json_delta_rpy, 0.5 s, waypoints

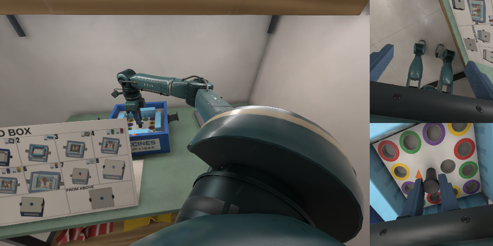R 547 -423 909, -1 -1 -100, 53 -85 0, 23. L 470 103 1190, 0 0 -100, 0 -100 0, 110. Base. Head -59 38. Camera 74 -74 1310, 41 -68 -61, -86 -51 0

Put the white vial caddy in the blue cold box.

{"right": {"position": {"x": -0.5, "y": 0.7, "z": -6.7}, "rotation": {"roll": 0.4, "pitch": 0.2, "yaw": 0.0}, "grip": 0.35}, "left": {"position": {"x": -0.2, "y": 0.2, "z": 0.1}}, "base": {"forward": 0.0, "left": 0.1, "turn_left": 0.0}}
